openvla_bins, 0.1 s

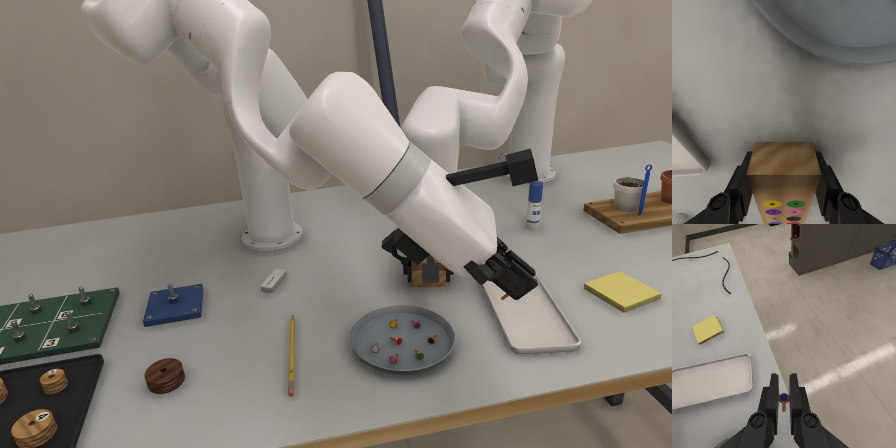R 188 53 561, 77 61 16, -21 49 -85, 11. L 155 72 872, 11 75 65, -99 2 15, 56. Camera 482, -8 -90 -43

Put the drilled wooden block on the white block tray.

128 128 128 128 128 128 0 128 123 126 128 130 129 97
